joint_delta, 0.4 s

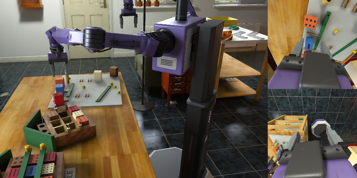R joints 144 36 41 88 100 101 -142, 529 -245 278, 0 0 -100, -62 -79 0, 94. L joints 111 58 62 80 -46 -100 1, 562 399 119, -1 0 -100, -75 -67 1, 60. Torso joints 740. Base. Camera -406 1239 596, 47 -78 -42, -86 -52 0

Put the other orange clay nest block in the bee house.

R501500500500500501500500 L440390529373511519457500 B500500500
